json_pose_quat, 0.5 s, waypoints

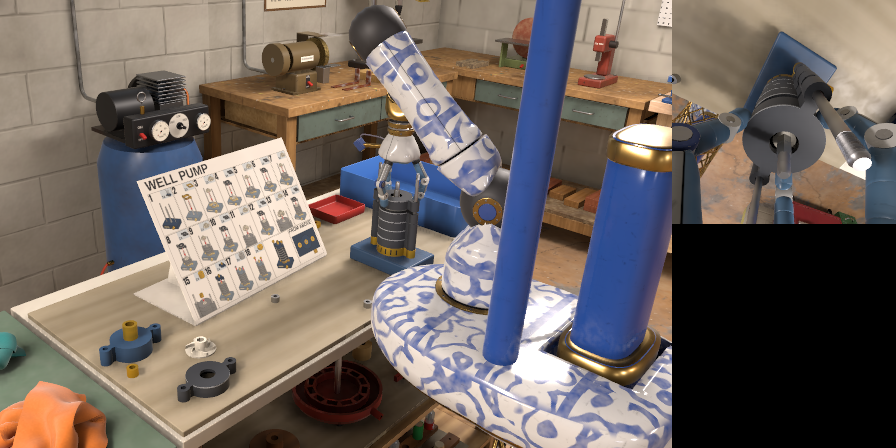R 418 -227 184, -1 0 -100, 0 -100 0, 67, tips 0 -42 146, 36 20 146, -37 21 146. Base. Camera -420 961 737, 60 -70 -40, -75 -66 4
{"arm": {"position": [0.418, -0.227, 0.184], "rotation": [0.001, 1.000, -0.002, -0.005], "gripper": 0.067, "thumb": [0.000, -0.042, 0.146], "index": [0.036, 0.020, 0.146], "middle": [-0.037, 0.021, 0.146]}, "base": [0.000, 0.000, 0.000]}

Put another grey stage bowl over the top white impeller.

{"arm": {"position": [0.418, -0.227, 0.177], "rotation": [0.002, 1.000, -0.002, -0.003], "gripper": 0.080, "thumb": [0.000, -0.050, 0.146], "index": [0.043, 0.025, 0.146], "middle": [-0.043, 0.025, 0.146]}}
